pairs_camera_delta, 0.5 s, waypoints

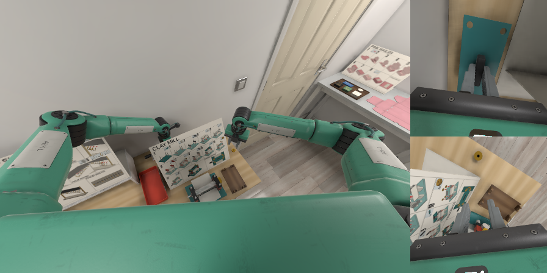R 155 39 752, 0 58 82, 92 32 -22, 32. L -235 59 907, 1 57 82, 47 72 -51, 13. Base. Camera 840, 0 -58 -82

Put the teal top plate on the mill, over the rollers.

R: position x=+0 y=+0 z=+0 | L: position x=-5 y=-79 z=-173 grip=-13 | base forward=+0 left=+0 turn_left=+0.0
